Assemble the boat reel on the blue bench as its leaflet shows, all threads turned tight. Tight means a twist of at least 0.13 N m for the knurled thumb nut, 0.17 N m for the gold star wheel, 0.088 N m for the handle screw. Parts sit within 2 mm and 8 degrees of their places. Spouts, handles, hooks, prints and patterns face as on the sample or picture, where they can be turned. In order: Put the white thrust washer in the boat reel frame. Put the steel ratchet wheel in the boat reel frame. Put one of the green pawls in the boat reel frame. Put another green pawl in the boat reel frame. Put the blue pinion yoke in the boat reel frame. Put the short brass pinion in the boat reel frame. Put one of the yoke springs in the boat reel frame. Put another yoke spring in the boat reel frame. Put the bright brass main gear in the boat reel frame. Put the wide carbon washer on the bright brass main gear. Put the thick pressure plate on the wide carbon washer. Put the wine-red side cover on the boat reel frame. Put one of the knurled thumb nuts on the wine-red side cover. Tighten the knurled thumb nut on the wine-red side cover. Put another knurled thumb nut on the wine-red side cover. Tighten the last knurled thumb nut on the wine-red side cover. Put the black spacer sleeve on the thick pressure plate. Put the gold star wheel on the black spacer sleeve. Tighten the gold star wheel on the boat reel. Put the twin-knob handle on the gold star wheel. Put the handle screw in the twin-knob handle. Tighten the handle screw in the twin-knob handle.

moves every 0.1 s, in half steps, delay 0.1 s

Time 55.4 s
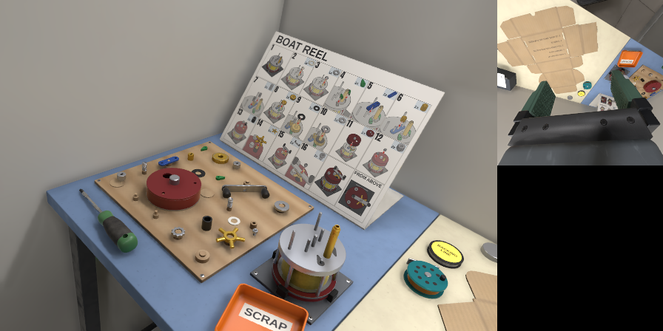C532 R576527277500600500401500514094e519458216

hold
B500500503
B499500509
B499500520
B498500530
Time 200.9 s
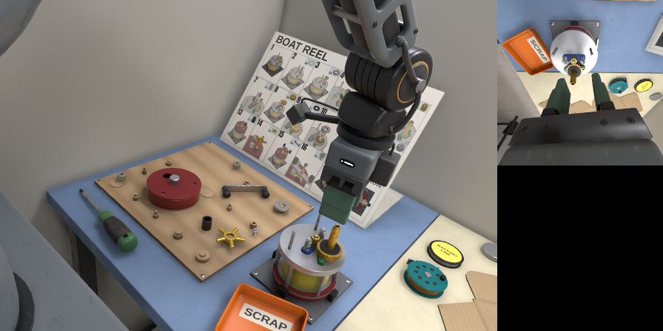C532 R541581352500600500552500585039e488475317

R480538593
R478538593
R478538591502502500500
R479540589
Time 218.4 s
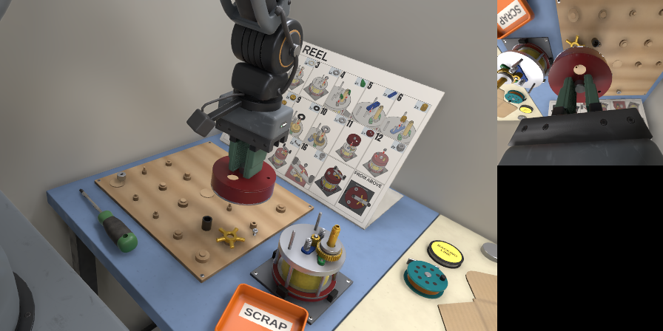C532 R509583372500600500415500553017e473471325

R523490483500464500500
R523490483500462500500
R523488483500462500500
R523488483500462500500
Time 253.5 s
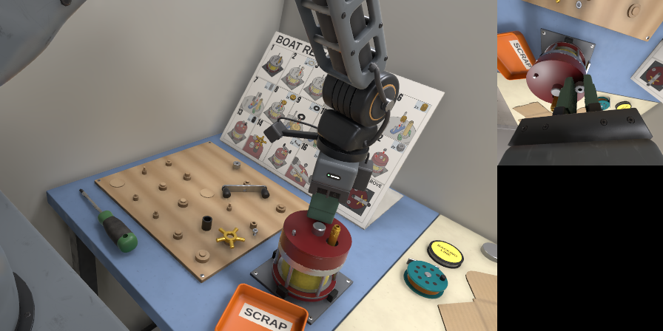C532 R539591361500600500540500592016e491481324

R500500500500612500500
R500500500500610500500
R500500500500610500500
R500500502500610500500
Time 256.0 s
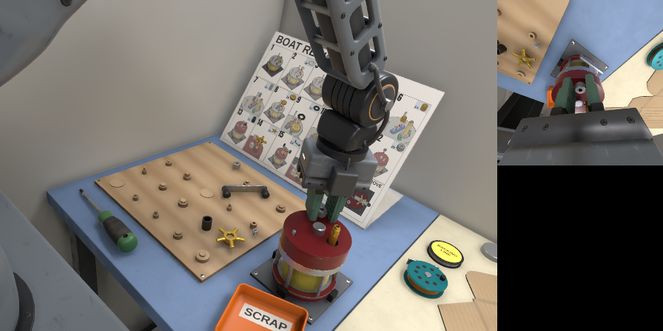C532 R539591361500600500599500517021e491481324

R500498500500390502500
R500500500500390502500
R500500500500390500500
R500500500502390500500
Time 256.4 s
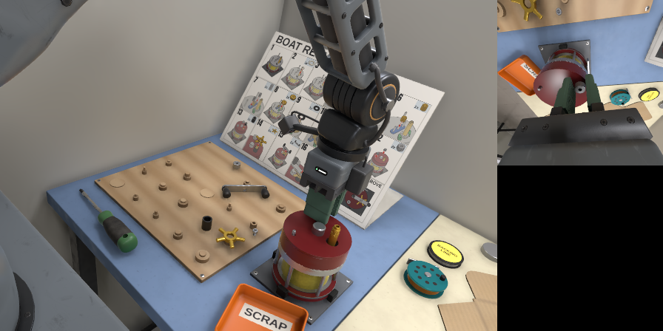C532 R539591361500600500554500584021e491481324

R500500500502390500500
R502500500500390500500
R500500500500390500500
R500500500500390500500
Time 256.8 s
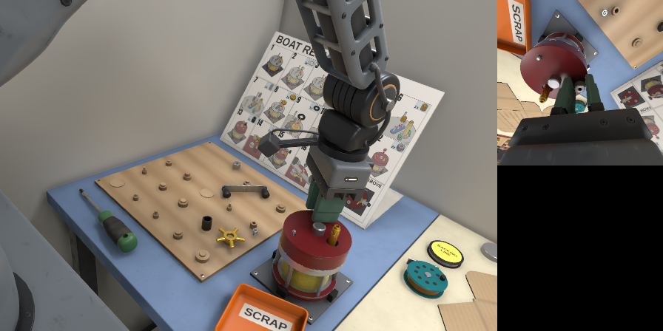C532 R539591361500600500483500599021e491481324

R500500500500390500500
R500500500500390500500
R500500500500390500500
R500500500500390500500
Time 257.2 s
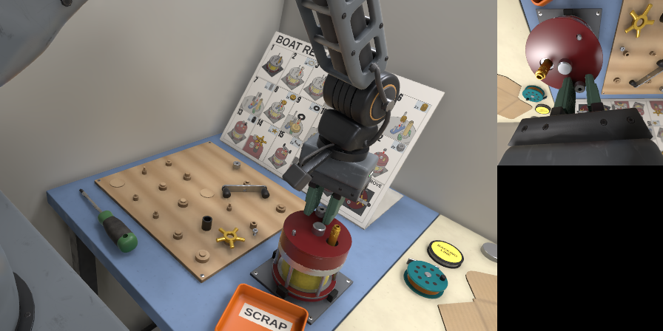C532 R539591361500600500411500545021e491481324

R500500500502390500500
R500500500502390500500
R500500500500390500500
R500500500500390500500
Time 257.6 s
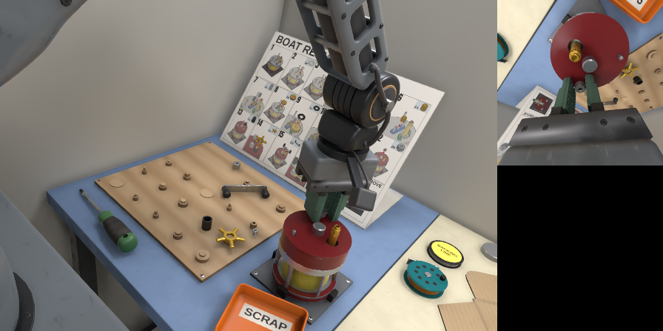C532 R539591361500600500404500474021e491481324

R500500500500390500500
R500498498500390500500
R500500500502390500500
R500500500502390500500
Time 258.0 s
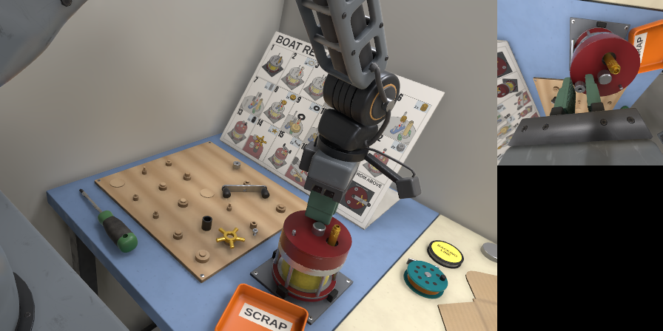C532 R539591361499600500455499411021e491481324

R500500500500390500500
R500500500500398500500
R500500500500438500500
R500500500500478500500
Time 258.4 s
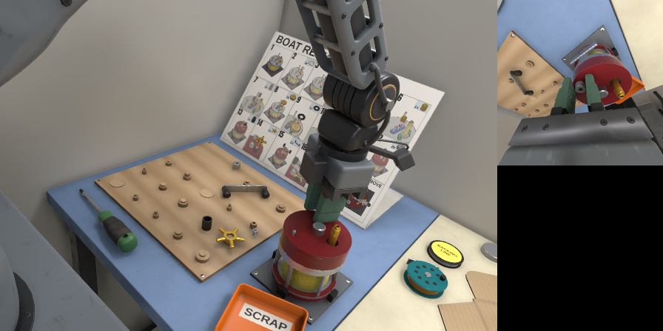C532 R539591361499600500539500408021e491481324

hold
R500500500500500500480
hold
hold
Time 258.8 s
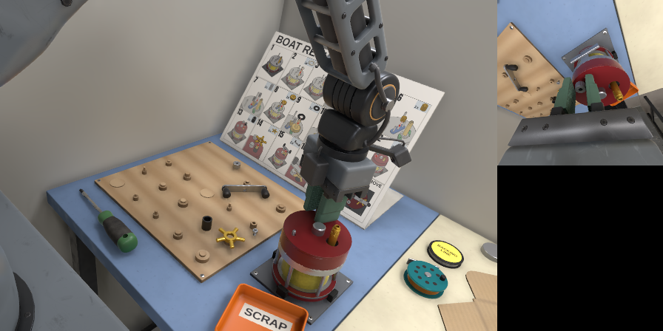C532 R539591361499600500543500410021e491481324

hold
hold
hold
R500500500500508500500
R500500500500548500500
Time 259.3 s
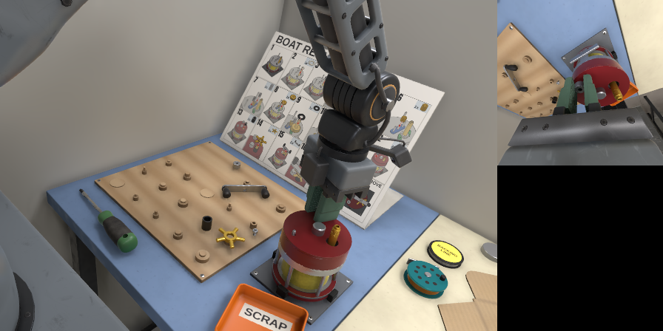C532 R539591361499600500543500410015e491481324

R500500500500588500500
R500500500500606500500
R500500500500610500500
R500500500500610500500
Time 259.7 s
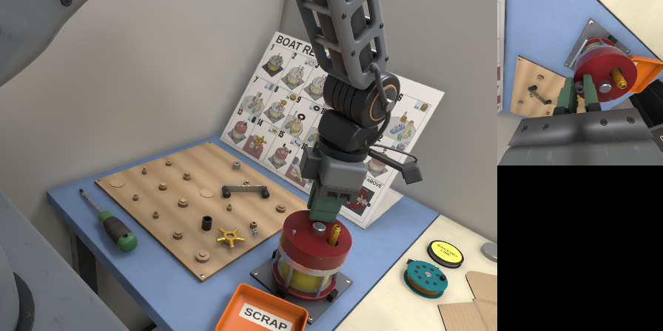C532 R539591361499600500499500400015e491481324

R500500500500610500500
R500500500498610500500
R500500500498610500500
R500500500498610500500
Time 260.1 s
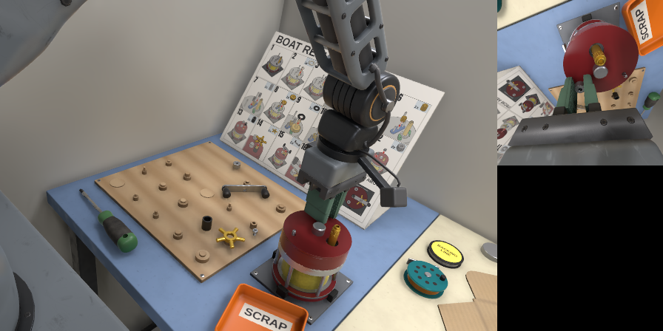C532 R539591361500600500419500442015e491481324

R500500500498610500500
R500500500498610500500
R500500500498610502500
R500500500498610502500
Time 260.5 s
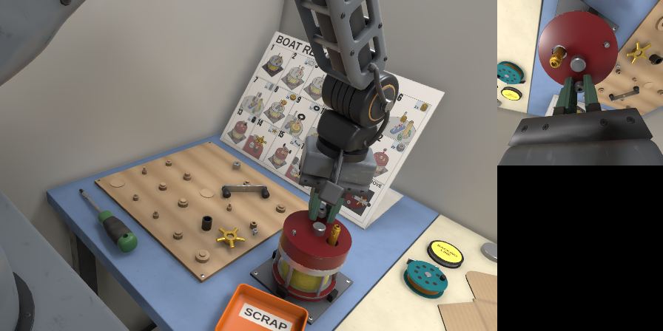C532 R539591361500600500402500521015e491481324

R500500500500610502500
R500500500500612500500
R500500500500462500500
hold
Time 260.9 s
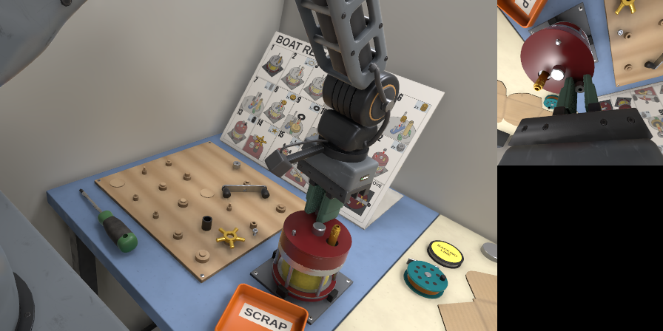C532 R539591361500600500449500586016e491481324

hold
hold
R500500500500500500500
R500500500500510500500
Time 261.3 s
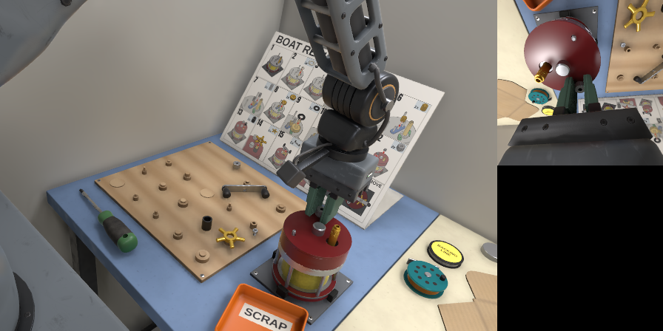C532 R539591361500600500421500561015e491481324

R500500500500526500500
R500500500500540500500
R500500500500546500500
R500500500500548500500
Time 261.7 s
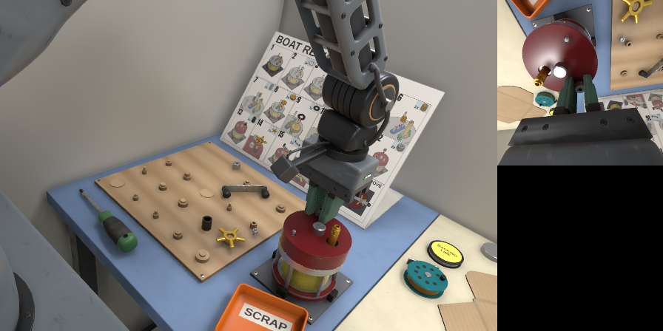C532 R539591361500600500432500573015e491481324

R500500500500546500500
R500500500500546500500
R500500500500548500500
R500500500500538500500
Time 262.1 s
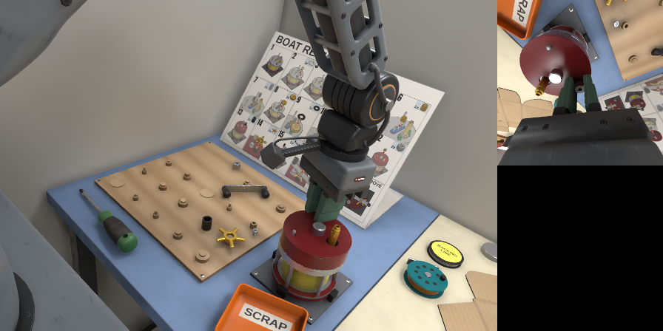C532 R539591361500600500460500592016e491481324

R500500500500520500500
R500500500500508500500
hold
hold
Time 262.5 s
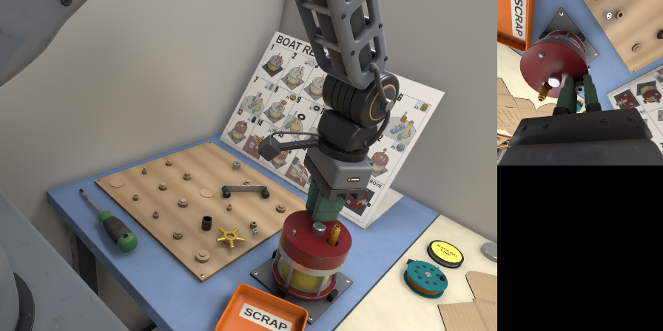C532 R539591361500600500475500597016e491481324

R500500500500502500510
R500500500500502500506
hold
hold
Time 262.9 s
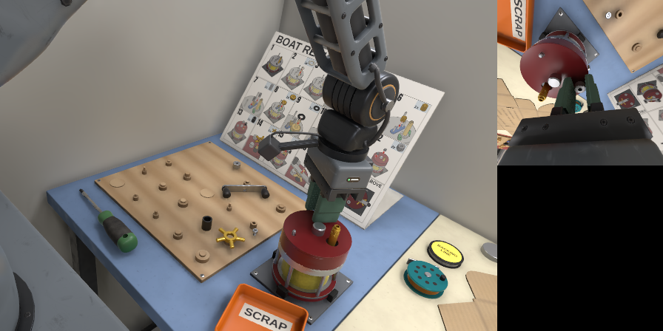C532 R539591361500600500476500597024e491481324

hold
hold
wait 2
R500490500
R500478500
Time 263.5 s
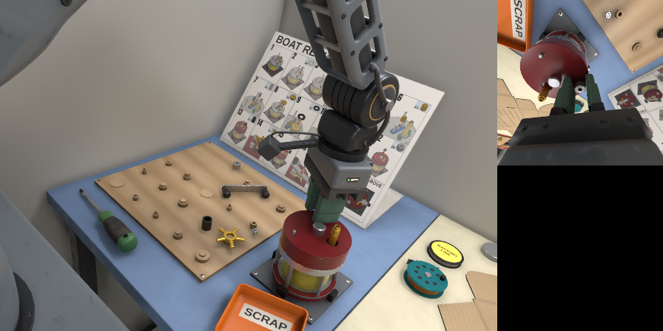C532 R539591361500600500477500597022e491481324

R498460502
R497452505500496500507
R489468523500484500500
R480494539500472500500
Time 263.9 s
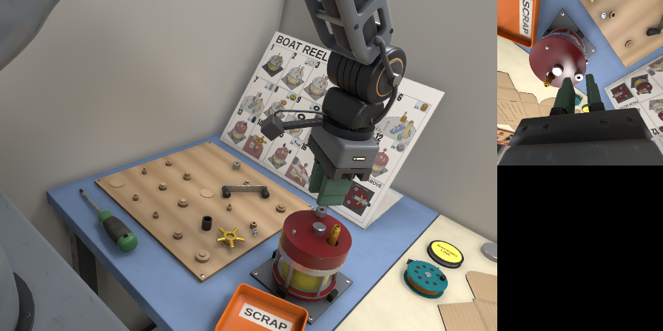C532 R539584362500600500476500597022e488478322

R477512552500466500500
R475518553500464500500
R473522553500464500500
R474522555500464500500
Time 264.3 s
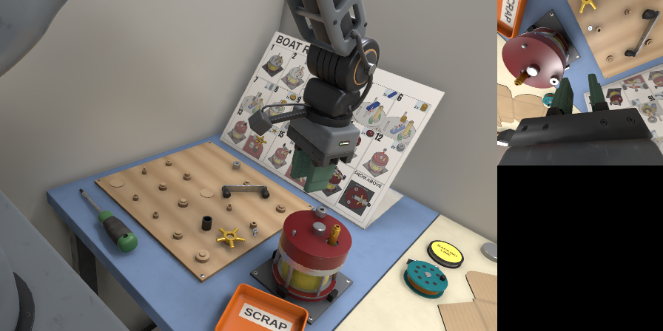C532 R533585373500600500450500587029e486480327

R474522555500462502500
R473520553502462502500
R473520553502464500500
R475520553500464500500
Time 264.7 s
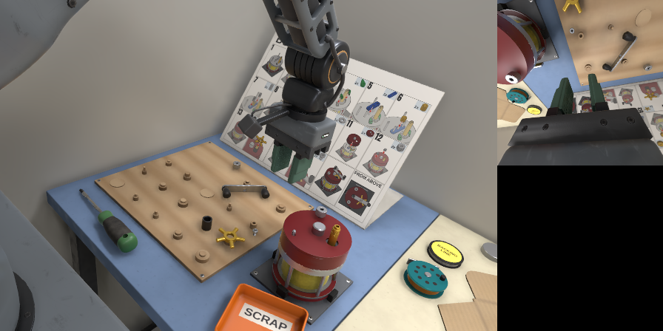C532 R528589384500600500430500571029e485484335

R476520555500464500500
R474520555500464500500
R473520553502462500500
R475522553502462500500
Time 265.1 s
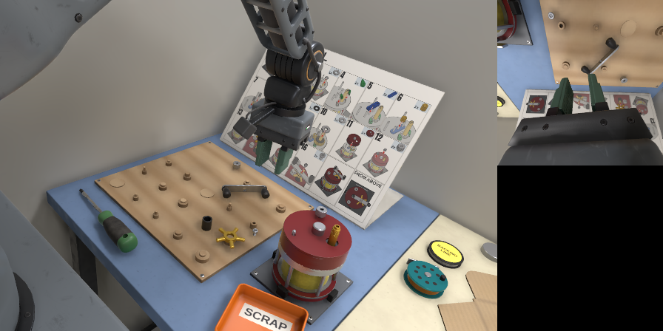C532 R521595397500600500411500546029e484490342

R475522553500464500500
R473520553500464500500
R474520555500464500500
R474520555500464500500
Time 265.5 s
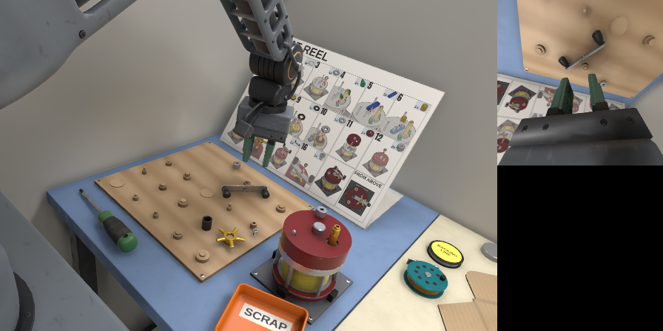C532 R515599409500600500402500519029e481498349

R475520553502464500500
R476520549502466500500
R479520542500470500500
R483522535500476500500
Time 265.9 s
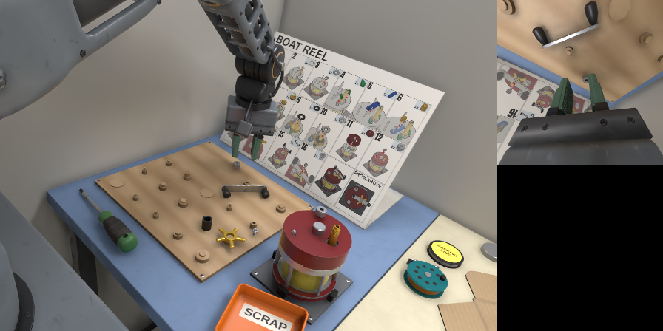C532 R511603419500600500400500496029e479507355

R491520523500486502500
R496518511502494502500
R498512502502498500500
hold
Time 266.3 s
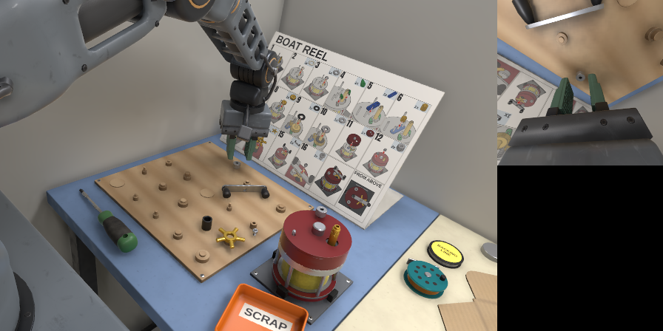C532 R508608424500600500401500483029e478514358

hold
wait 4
R500504500
R500510500
R500518500
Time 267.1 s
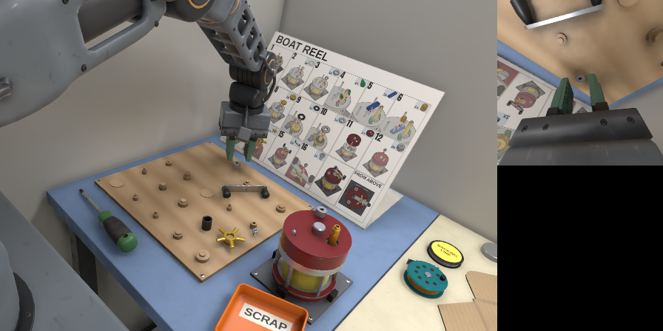C532 R508609424500600500401500483029e478514358

R502522500500498500500
R502520500
R500516500
R500512500
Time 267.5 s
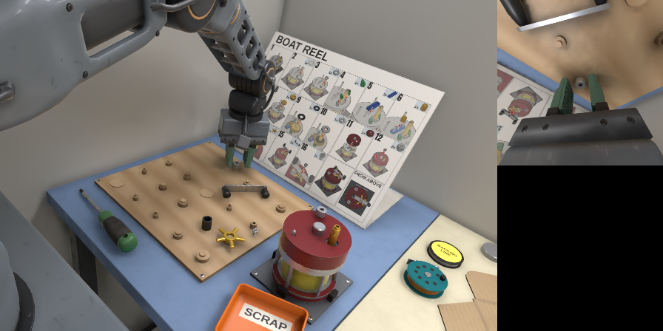C532 R508613424500600500402500482029e478517359

R500506502
R500502500
hold
R500500500
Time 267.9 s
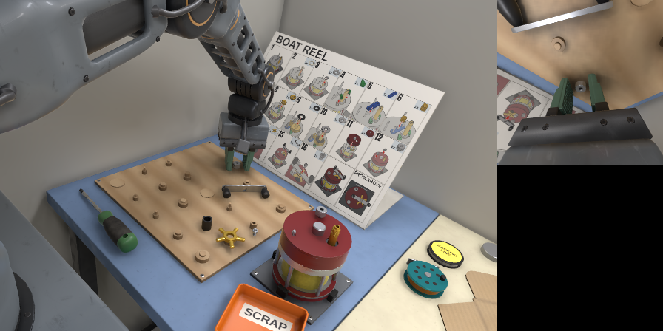C532 R508615424500600500402500482029e478518359

R500500500500500500482
hold
hold
hold
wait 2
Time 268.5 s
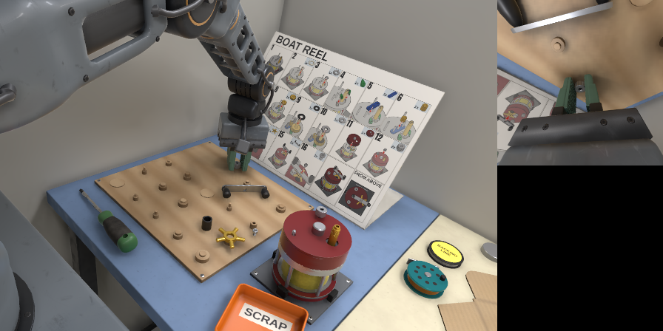C532 R508615424500600500402500482017e478518359

hold
R500500500500500500494
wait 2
R500490500
R501476496
R507464476500492500500
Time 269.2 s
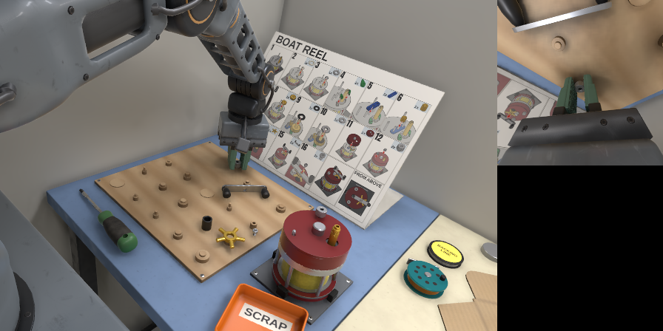C532 R508613424500600500402500482016e478518359

R514458452500480500500
R518460428500470500500
R521464413498466500500
R524466406498464500500
